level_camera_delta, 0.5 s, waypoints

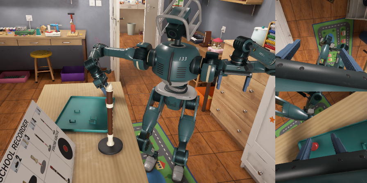R -153 612 1172, 49 87 -5, -10 0 -99, 52. L 461 425 915, 0 100 0, -99 0 13, 110. Base. Camera 718, 2 45 89, 100 -4 0

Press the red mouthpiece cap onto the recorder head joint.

R487524544499504479500 L500500500500500500500
